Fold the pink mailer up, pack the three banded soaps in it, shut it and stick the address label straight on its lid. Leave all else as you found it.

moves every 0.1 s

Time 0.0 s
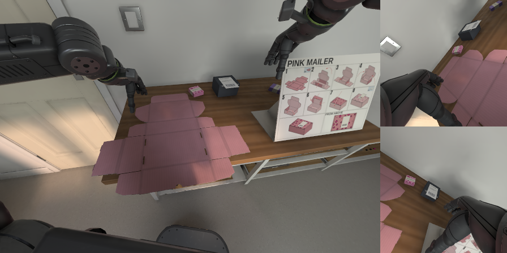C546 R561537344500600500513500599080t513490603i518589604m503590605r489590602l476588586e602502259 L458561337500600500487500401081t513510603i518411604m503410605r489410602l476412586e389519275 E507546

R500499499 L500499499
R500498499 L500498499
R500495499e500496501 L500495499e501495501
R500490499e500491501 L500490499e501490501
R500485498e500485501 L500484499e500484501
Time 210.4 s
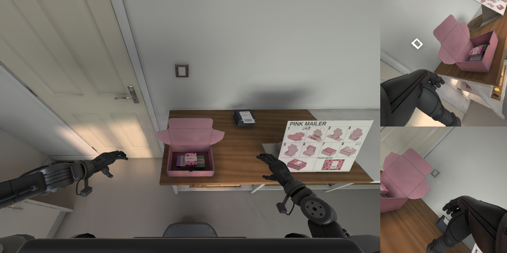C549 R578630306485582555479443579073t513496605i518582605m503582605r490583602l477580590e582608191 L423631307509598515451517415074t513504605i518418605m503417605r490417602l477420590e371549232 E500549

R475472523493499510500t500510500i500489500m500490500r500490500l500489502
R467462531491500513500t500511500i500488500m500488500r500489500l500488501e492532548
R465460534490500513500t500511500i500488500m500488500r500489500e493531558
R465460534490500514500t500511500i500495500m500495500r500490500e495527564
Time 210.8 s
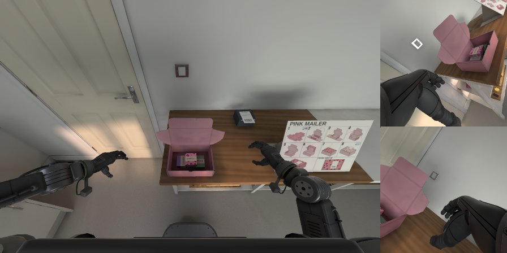C549 R566618317472584546486449585045t513510605i518567605m503568606r490569602l477566592e580618205 L423631307509598515451517415074t513504605i518418605m503417605r490417602l477420590e371549232 E500549

R465460533490500514500t500503500i500495500m500495500r500495500e498521570
R465460532491500514500t500503500m500496500r500496500e500515572
R464459532491499514500i500498500m500499500e513503572
R464459532491499514500t500510498i500495499m500498499e525491571
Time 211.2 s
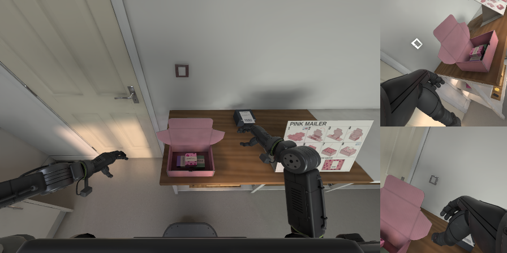C549 R552604328457583535494458591037t513514605i518564605m504565606r490564602l477566592e581623231 L423631307509598515451517415074t513504605i518418605m503417605r490417602l477420590e371549232 E500549

R464460532491499514500t500501500i500499500m500499500e532481569
R463465532491500513500t500499500e528475566
R459471532492500512500e521473562
R454484530495500508500t500499500e509477553
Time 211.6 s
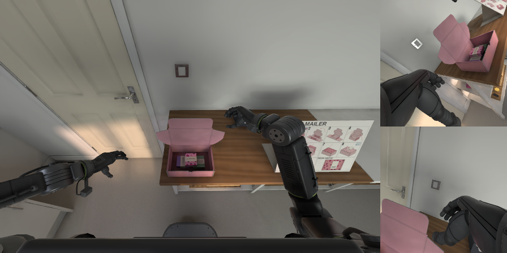C549 R539593339446580527499467595035t513516604i518563605m504563605r490564602l477566592e590616255 L423631307509598515451517415074t513504605i518418605m503417605r490417602l477420590e371549231 E500549

R452496527498499505500e492488542
R465501517e487496525
R482501507
hold
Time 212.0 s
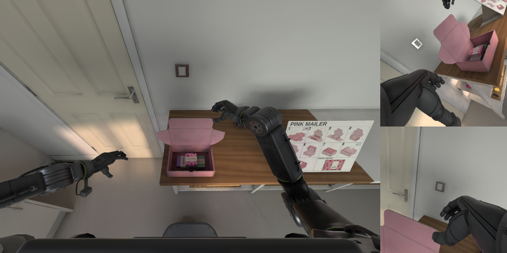C549 R526591346443578525500469595035t513515604i518563605m504563605r490564602l477566592e588612266 L423631306509598515451517415074t513504605i518418605m503417605r490417602l477420590e372549231 E500549

hold
hold
hold
hold
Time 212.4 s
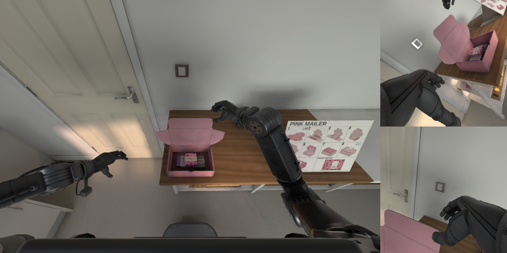C549 R526592346443578525499469595035t513515604i518563605m504563605r490564602l477566592e587612266 L423631307509598515451517415074t513504605i518418605m503417605r490417602l477420590e371549231 E500549

R501501499
R502501499
R502501499
hold
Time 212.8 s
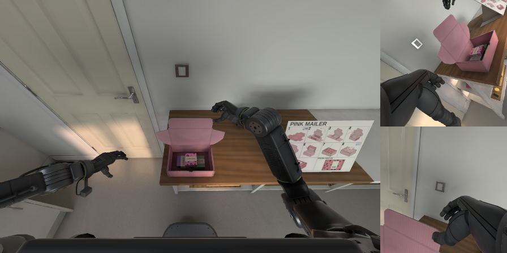C549 R526592346443578525499469595035t513515604i518563605m504563605r490564602l477566592e588612266 L423631306509598515451517415074t513504605i518418605m503417605r490417602l477420590e371549231 E500549

hold
hold
L521501501499508502500t500498500r499502500l500498499
L541503503498516503500t500491501i499504501m500502500
L555504504497521504500t500498500i500501500m500501500r500502500
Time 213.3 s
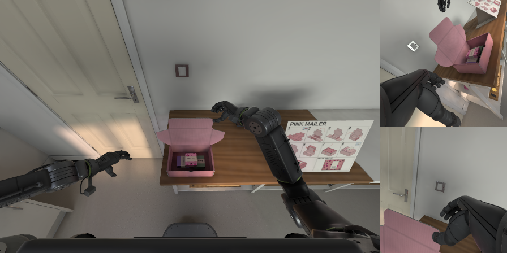C549 R526592346443578525499469595035t513515604i518563605m504563605r490564602l477566592e588613266 L429632307508599513444515419071t513501605i518419606m503417605r489418602l477420590e371552235 E500549

L559503505496522504500t500491501i500505501m500503500l499498499
L560503504496523504500t500503499i500499499m500501500
L559503503496523505500t500497500i500501500m500501500
L559503503497523505500t500505499i500498499e518532551
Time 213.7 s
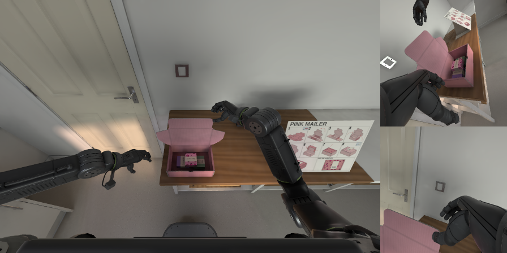C549 R526592346443578525499469595035t513515604i518563605m504563605r490564602l477566592e588612265 L449633309505600506423508437066t513498605i518421606m503419605r490419602l477421590e374564250 E500549

L559503504497523504500
L560504507497521504500
L562505510497519504500
L562507516498513503500
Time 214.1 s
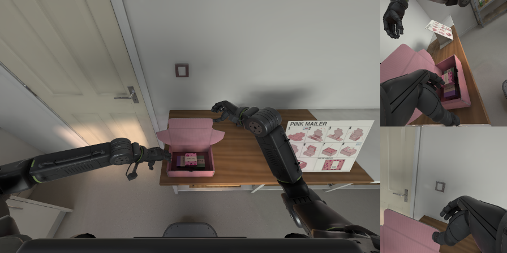C549 R526592346443578525499469595035t513515604i518563605m504563606r490564602l477566592e588612266 L468635311501600501410502457069t513501604i518420605m503419605r490419602l477421590e384575270 E500549

L559507520499507501500
L541505515500503500500
L520502507
hold
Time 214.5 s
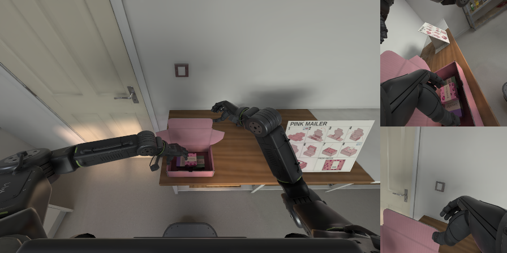C549 R526592346442578525500469595035t513515604i518563605m504563605r490564602l477566592e587612265 L486637316499600499406499466070t513502604i518420605m503419605r490419602l477421590e396581282 E500549

hold
hold
hold
hold
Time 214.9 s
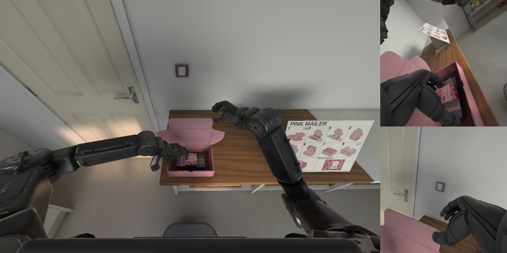C549 R526592346443578525499469595035t513515604i518563605m504563605r490564602l477566592e588612265 L486637317500600500406500466070t513502604i518420605m503419605r490419602l477421590e396582282 E500549

R499502500 L503506502
R497504500 L505512505
R496505500 L506516506
R495505501 L507517507
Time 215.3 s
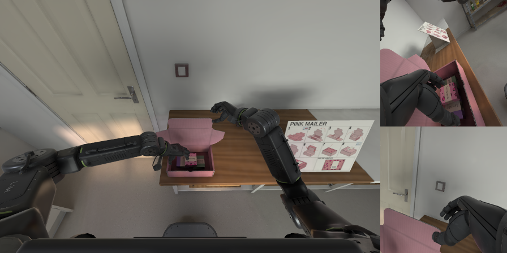C549 R525593346442578525499469595035t513515604i518563605m504563606r490564602l477566592e587613265 L487641318500600500406500466070t513502604i518420605m503419605r490419602l477421590e398583283 E500549

R495505501 L507517507
R495505501 L507516507
R496506500 L507516507
R496506500 L507516507
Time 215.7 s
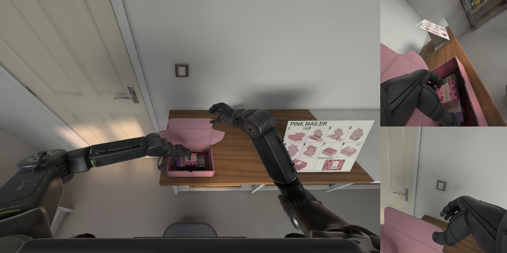C549 R524595347443578525499469595035t513515604i518563605m504563605r490564602l477566592e585614265 L490647321500600500406500466070t513502604i518420605m503419605r490419602l477421590e402586284 E500549

R496506501 L507517507
R495505501 L507517507
R495506501 L507517507
R495505500 L507515506
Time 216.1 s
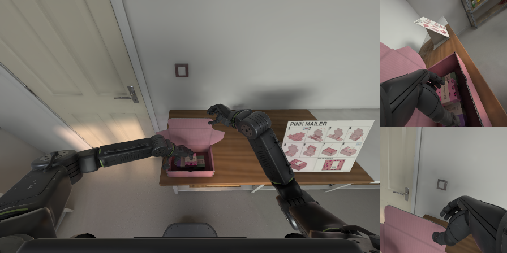C549 R522597348442578525499469595035t513515604i518563605m504563605r490564602l477566592e584615264 L492652324500600499406500466070t513502604i518420605m503419605r490419602l477421590e406590286 E500549

R497503500 L504510504
L502505501
R500500499
hold
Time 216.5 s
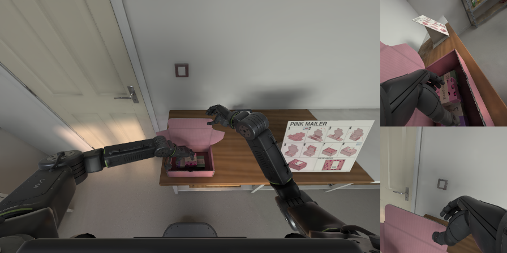C549 R521599348442578525499469595035t513515604i518563605m504563605r490564602l477566592e583615264 L494656325500600500406500466070t513502604i518420605m503419605r490419602l477421590e408591286 E500549

hold
L500499499
hold
R499499498
L500498498
hold
R500499499
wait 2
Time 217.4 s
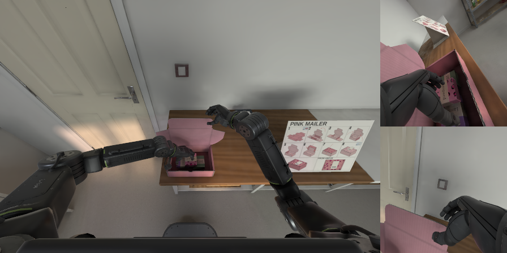C549 R521599348442578525499469595035t513515604i518563605m504563605r490564602l477566592e583615264 L494656325500600500406500466070t513502604i518420605m503419605r490419602l477421590e408591286 E500549

R495507501 L500505499
R489514503 L500511498
R485520505 L500515498
R485520505 L500514498
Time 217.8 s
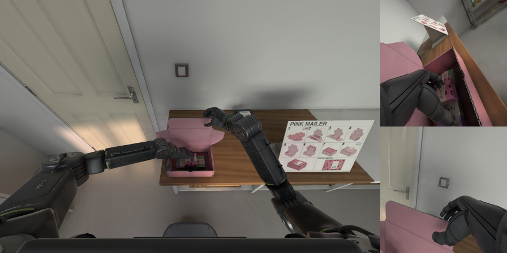C549 R517604350442578525499469595035t513515604i518563605m504563606r490564602l477566592e581616264 L494660325500600500406500466070t513502604i518420605m503419605r490419602l477421590e409592286 E500549

R489513503 L500510498e504501501
hold
R499501499
hold
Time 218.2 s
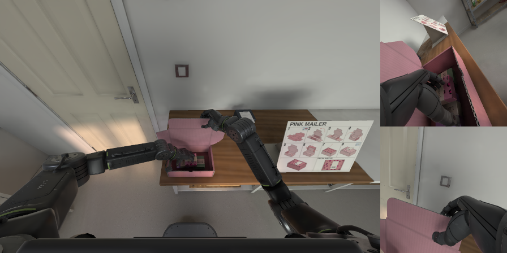C549 R515607350443578525499469595035t513515604i518563605m504563605r490564602l477566592e579618264 L494661325501600501406501466070t513502604i518420605m503420605r490419602l477421590e409593286 E500549

hold
Lm501499501
hold
Rt500505500i500495500m500495500r500495500l500495500
hold
Ri500495500m500494500r500494500l500495500
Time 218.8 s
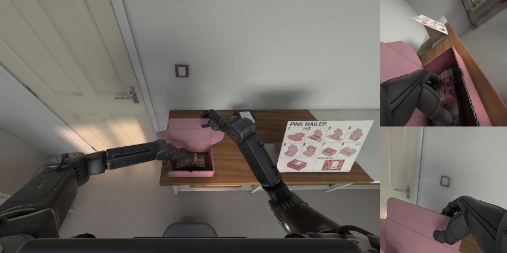C549 R516607350443578525499469595028t513519604i518559605m504560606r490560602l477562592e579618263 L494661325501600501406501466070t513502604i518420605m503420605r490419602l477421590e409593286 E500549

Rt500504500i500495500m500494500r500494500l500495500 Lm501499502
Rt500504500i500495500m500494500r500494500l500495500
Rt500504500i500494500m500494500r500494500l500495500
Rt500504500i500494500m500494500r500494500l500495500
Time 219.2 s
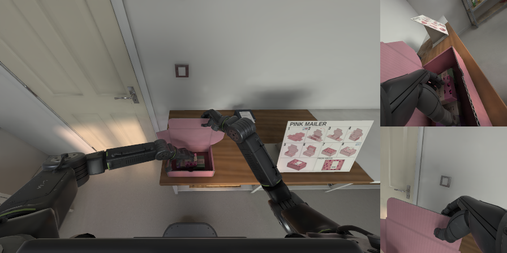C549 R516607351443578525499469595016t513524605i518552606m504551606r490552603l477555592e579618264 L494661325501600501406501466070t513502604i518420605m503420605r490419602l477421590e409593286 E500549

Rt500504500i500494500m500494500r500494500l500495500
Rt500505500i500494500m500494500r500494500l500495500
Rt500505500i500494500m500494500r500494500l500495500 Lm501498501
Rt499505500i500494500m500495500r500495500l500495500
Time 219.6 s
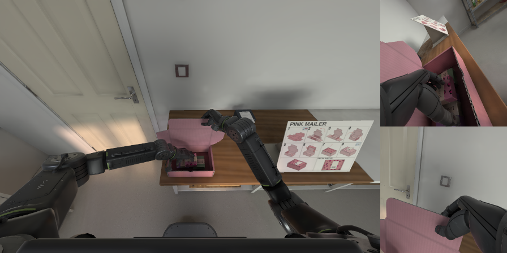C549 R516607351443578525499469595003t513529605i518545606m504544606r490544603l477549592e579618263 L494661325501600501406501466069t513502604i518420605m503420605r490419602l477421590e409593286 E500549

Rt499505500m500497499l500495500
Rt500502500l500495500
Rt501512496i499492497m500497498r500496499l500493500
Rt503523490i498487495m500494497
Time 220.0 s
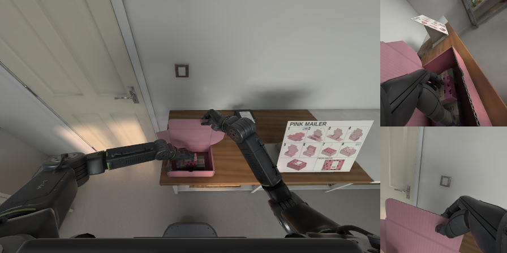C549 R516607351443578525499469595000t513530605i518542606m503541605r490540602l476542592e579618264 L494661325501600501406501465070t513502604i518420605m503419605r490419602l477421590e409593286 E500549

Rt504530484i498484492m501493496
hold
Rt503529485i499484492m500492496r501496498 Lm501498500
Rt503528486i499483492m499491496l501499499
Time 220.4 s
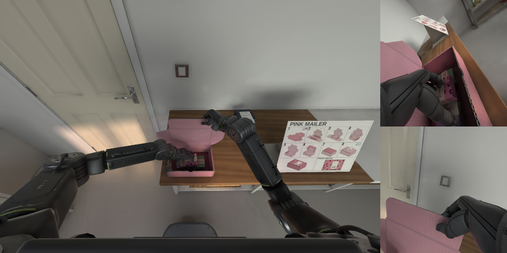C549 R515607350443578525499469595000t513532604i518543605m502541605r490540602l477540592e579618263 L494661325501600501406501465070t513502604i518420605m504419605r490419602l477421590e409593286 E500549

hold
R501498500 Lm500498501
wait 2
R501499499l499500500
hold
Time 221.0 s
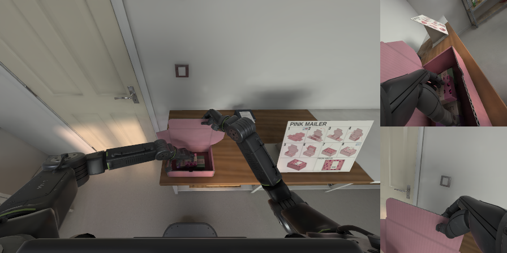C549 R516607351442578525499469595000t513532604i517542605m502540605r490539602l476540591e579617264 L494661325501600501406501466070t513502604i518420605m503419605r490419602l477421590e409593286 E500549

R501499499500501500500
R501499498501501500500l501499500
R501499495507501500500
R501500492515500500500
R501501489520500501500
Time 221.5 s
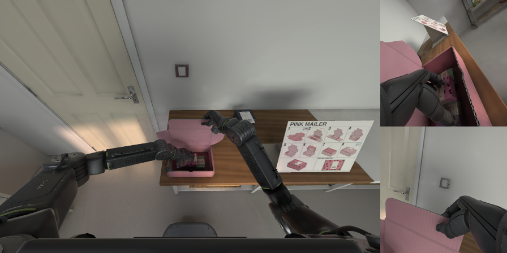C549 R516607350443576531500462593000t513531604i517542605m502540605r490539602l477540592e579619260 L494661325501600501406501466070t513502604i518420605m503419605r490419602l477421590e409593286 E500549

R501502488521500501500 Lm500499502
R501503488521500500500
R501504488521501500500
R501506487522501500500 Lm501499501
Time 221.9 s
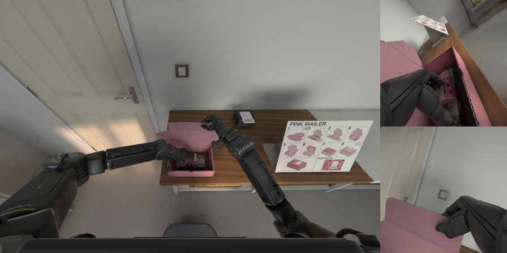C549 R516607347442567546499443582000t514531604i517543606m502539605r490538602l477539592e580622249 L494661325501600501406501466070t513502604i518420605m503419606r490419602l477421590e409593286 E500549

R501507487522501500500t501529485m502492495r500499499
R500509488522500500500
R500510489522500501500
R500512492522500501500m499493495
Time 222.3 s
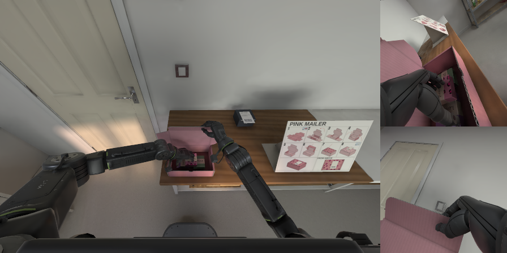C549 R516609343443551564499421562000t514532604i517543606m505540605r490539601l477539592e578624239 L494661326501600501406501465070t513502604i518420605m503419606r490419602l477421590e409593287 E500549

R500514495521500501500
R500515498521500500500 Lm501500500
R500517500521500500500t500527486m500491495
R500520503521501500500
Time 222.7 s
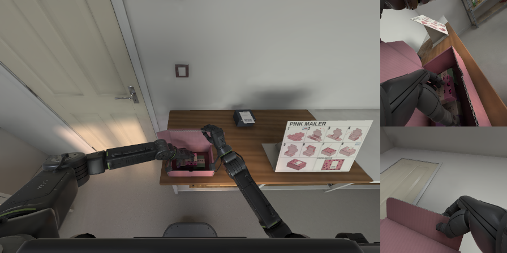C549 R516612342442532575499408538000t514533604i517543606m504541605r489540602l477540592e575625235 L494661326501600501406501465070t513502604i518420605m503419605r490419602l477421590e409593287 E500549

R500521505519501501500
R500517504513500501500t500526487i498483492r501496498l501498499
hold
Ri498485493l502497499 L500503499
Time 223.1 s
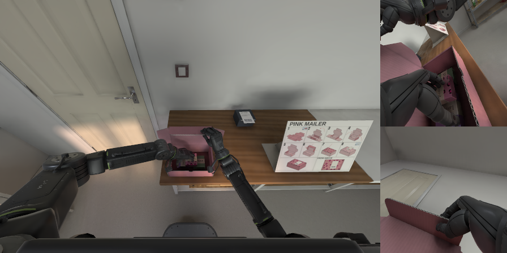C549 R516616343442517580500402520000t513532604i519542605m507541605r489541602l477541592e572626237 L494661326501600501406501466070t513502604i518420605m503419605r490419602l477421590e409593287 E500549

Rt501528486i497487494 Lm501501501
hold
R499503500t500522491i497490496r501496498l501498499
R498504497497500500500t500508498i497497499m499497499r500499499l500499500
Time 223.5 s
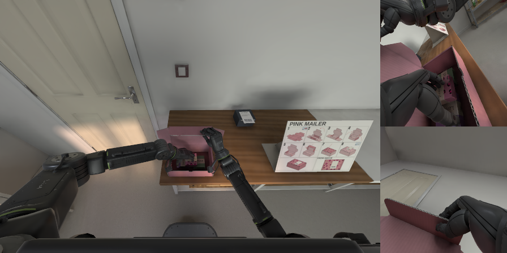C549 R516616343442516580500402520000t514531604i521541605m507541605r489541602l478541592e571626237 L494661326501600501406501466070t513502604i518420605m503419605r490419602l477420590e409593287 E500549

R497505493495500500500t500500499i499500500m500501500r500501500l500501500
R496506489494500501500t500499499i501501500m501501500r500501500l500501500
R495506489494500501500t500499499i501503500m501502499r500501500l500502500
R495506492495500501500t500498500i500503500m501502500r500502500l499504501 Lm501500501
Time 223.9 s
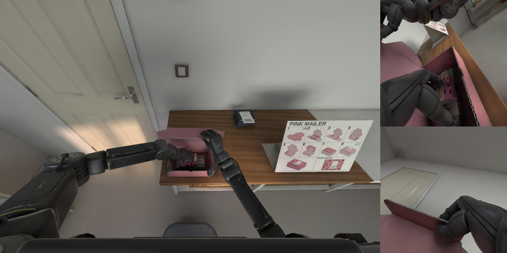C549 R515617340443520579500403524001t513529604i519542606m507543606r489544603l477543593e571626233 L494661326501600501406501466070t513502604i518420605m503420605r490419602l477420590e409593287 E500549

R496507496t500495500i500510500m501507500r500504498l500509500
R497508498t500490500i500517499m498513500r501513499l501516498
R499509499t500487500i499523495m496520499r500521499l500523497
R499510498t500484500i498528494m495521497r501521498l501520498
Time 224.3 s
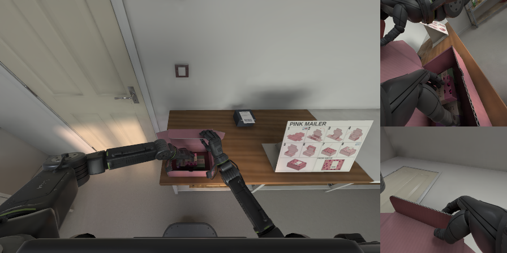C549 R514619338443522579500404527027t513520604i519559604m506559605r489559602l477561592e571626231 L494661326501600501406501466070t513502604i518420605m504419605r490419602l477420590e409593286 E500549

R500511498t500487501i497524495m495521497r502517498l500513500
R500512498t500493500i498512499m494514497r501508500
R500512498i500497504m499501501r500501501
R499512499i501490505m502494503r499497501l500497501
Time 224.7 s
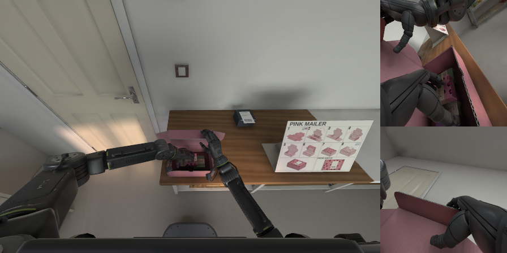C549 R514623337443522579500404527058t513508604i516580602m501579603r490574601l477576591e570626231 L494661326501600501406501466070t513502604i518420605m504419605r490419602l477420590e409593287 E500549

R499513500m502492502l499497501
R500513500i501495501m501495501
R500513500r500497501l499497501
R500513501499500500500m501497500
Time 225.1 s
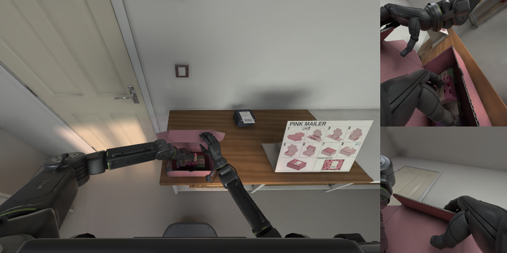C549 R514627337443522579500404527052t513508604i518571605m503574605r490575602l477575592e570626231 L494661326501600501406501466070t513502604i518420605m504419605r490419602l477420590e409593287 E500549

R500514503m501496500r500494500
R500514503m501495500r499493500
R500513503m500495500r499492500
R500510503m500494500r499490500l500496500
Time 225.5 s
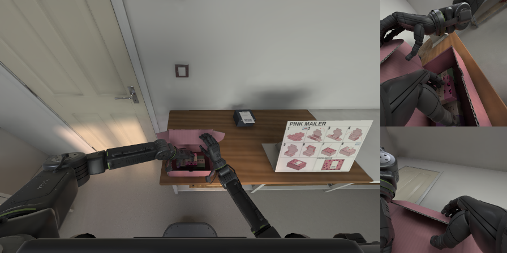C549 R514631338443522579500403526051t513508604i518571605m504572605r490576602l477575592e569627233 L494661326501600501406501465070t513502604i518420605m503419605r490419602l477420590e409593287 E500549

R500506502r500490500
Rr500489500l500496500
Rr500491499
Rm499499499r500491499l500501500
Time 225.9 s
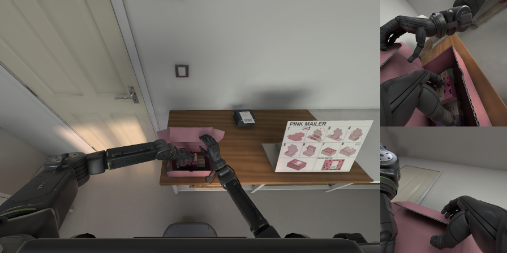C549 R514632338443522579500404527049t513508604i518571605m504568606r489573602l477570592e569627233 L494661326501600501406501466070t513502604i518420605m504419605r490419602l477420590e409593287 E500549

R501499500t500498500i500502500m499503499r500493500l500504500 Lm500501501
R505480496t500495500i500505500m500508500r500497500l500506499
R511461491498500500500r500498500
R521453487494500500500r499500500
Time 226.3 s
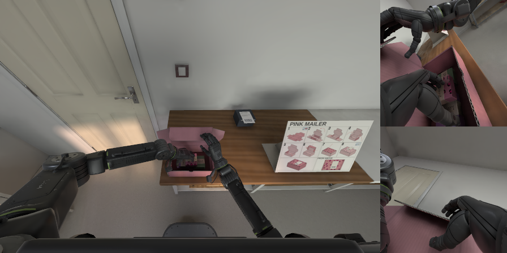C549 R516626336443523579500404528057t513504604i518575605m503574605r490571602l477576591e572626230 L494661325501600501406501466070t513502604i518420605m504419605r490419602l477420590e410593286 E500549

R528457485489500501500r499501500l500501500
R532467486483500501500r500504500
R531476487480500501500r500505500 Lm500501502
R531481489478500500500
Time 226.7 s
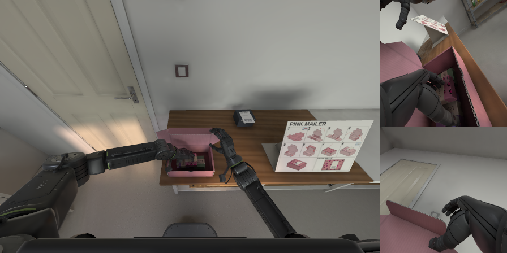C549 R525614332443534574500409542059t513503604i518576605m504575605r489573602l477577591e584621223 L494661326501600501406501466070t513502604i518420605m503419605r490419602l477420590e409593286 E500549

R530483490478500500500
R530484490477500500500
R530485491477500500500
R527490494477500500500 Lm501501500
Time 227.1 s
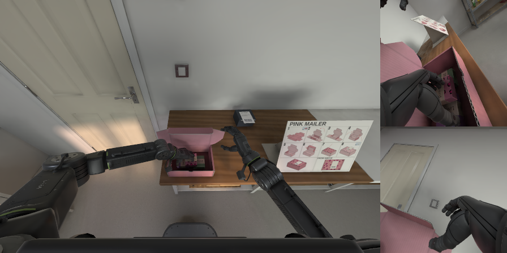C549 R537608328442556560500427568060t513503604i518576605m504576605r489576602l477577591e599612222 L494661326501600501406501466070t513502604i518420605m503420606r490419602l477420590e409593287 E500549

R523497498477500500500
R519505502477500500500
R516511506477500499500e530471524
R515515508477500499500e527471527 Lm500500501
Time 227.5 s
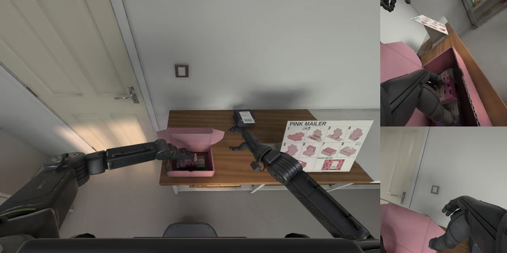C549 R545610327442570541500449586060t513503604i518576605m504576605r489576602l477577591e611601228 L494661326501600501406501466069t513502604i518420605m504420605r490419602l477420590e409593286 E500549

R515516509477500499500e524471529
R515516509477500500500e520472528
R514516509478499499500e515474528
R514516511483495496500e512475529
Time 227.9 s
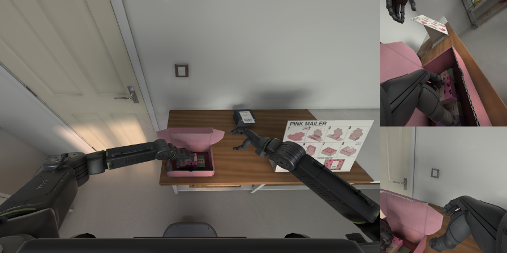C549 R550616330442579519499476597060t513503604i518576605m504576605r489576602l477577591e619591238 L494661325501600501406501466070t513502604i518420605m503420605r490419602l477420590e409593286 E500549

R515515514490489492500
R515514516496485489500 Lm500500501
R515512517500482488500
R513512516502481488500
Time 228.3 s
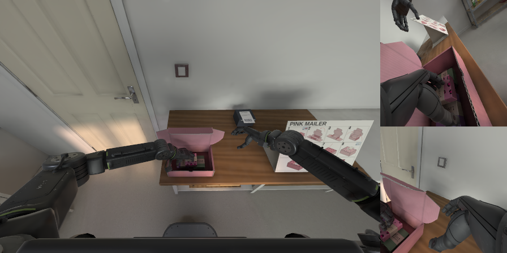C549 R555622335450587503481486597060t513503604i518576605m504576605r489576602l477577591e621585247 L494661325501600501406501466069t513502604i518420605m503420605r490419602l477420590e409593286 E500549

R513512516503480489500 Lm501499501
R512512516503480489500
R511513517503480489500
R504516520503482489500 Lm500499501
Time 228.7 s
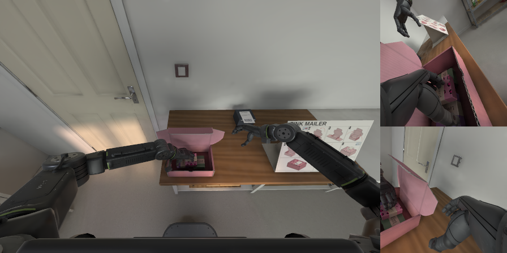C549 R560627341462593495456487589060t513503604i518576605m504576605r489576602l477577591e618587255 L494661325501600501406501466070t513502604i518420605m504420605r490419602l477420590e409593286 E500549

R494518523503485490500
R478518521502490493500
R466515514
R467510498501498499500
